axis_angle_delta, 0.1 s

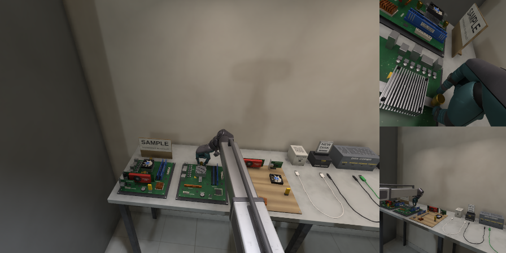R 853 113 44, 0 1 -100, 38 92 1, 4, tips 12 31 122, 20 66 123, 6 35 81, -8 30 74, -17 31 64. Base. Camera 45 173 782, 85 1 -52, 2 -100 0

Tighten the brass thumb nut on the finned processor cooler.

position: 0.0 0.0 0.0; gripper: 0.0; thumb: -1.0 0.7 0.0; index: 0.9 -0.6 0.0; middle: 0.0 0.0 -0.1; ring: 0.0 0.0 0.0; little: 0.0 0.0 0.0
base: 0.0 0.0 0.0
